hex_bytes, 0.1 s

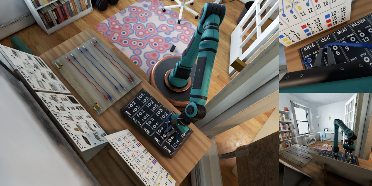R 225 994 237, -51 80 -32, -54 -1 84, 12. Base. Camera 1113, 5 89 44, 100 -6 0

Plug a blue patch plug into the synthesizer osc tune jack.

7E0805829800800800FF2800800800
